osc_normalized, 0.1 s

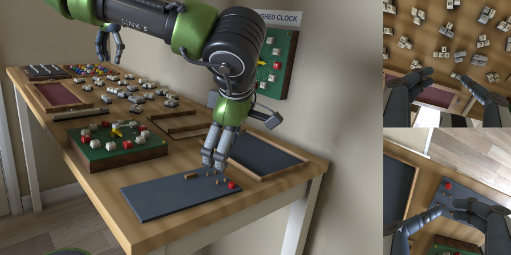R 333 -384 865, -6 9 -99, -88 -48 1, 17, tips 0 -18 130, 12 17 130, -12 16 130. L 378 261 955, 0 -1 -100, 26 -97 1, 50, tips 0 34 145, 12 -34 146, -12 -33 147. Base. Camera -10 -746 1129, 56 74 -37, 81 -58 6

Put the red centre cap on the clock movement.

[0.007, -0.024, -0.013, -0.015, -0.010, -0.030, 0.72, 0.000, 0.000, 0.000, 0.000, 0.000, 0.000, 0.000, 0.000, 0.000, 0.000, 0.000, 0.000, 0.000, 0.000, 0.000, 0.20, 0.000, 0.000, 0.000, 0.000, 0.000, 0.000, 0.000, 0.000, 0.000, 0.000, 0.000, 0.000]
